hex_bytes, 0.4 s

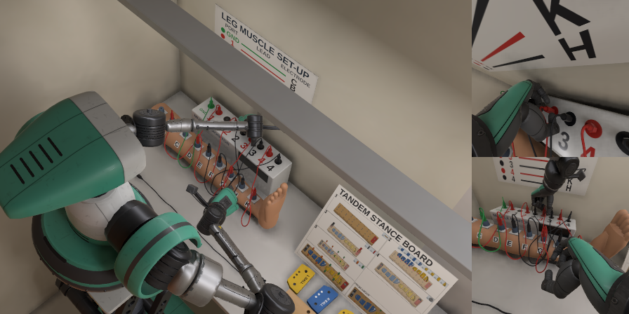R 18 1466 882, -26 86 45, 75 -11 65, 11, tips 17 28 106, 17 66 107, 6 44 74, -10 40 66, -21 39 59. L 141 1460 1132, -2 100 1, 0 1 -100, 12, tips 17 -28 107, 17 -66 107, 6 -44 77, -10 -40 67, -21 -40 59. Base. Camera 2420, 5 81 58, 100 -6 0

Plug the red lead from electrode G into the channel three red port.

800800800800800800E208008008008008008008008008008008008008008008007CF8097E87EC82D79CF268037BE80780784280E8038007EC8038047EB800800800800800800
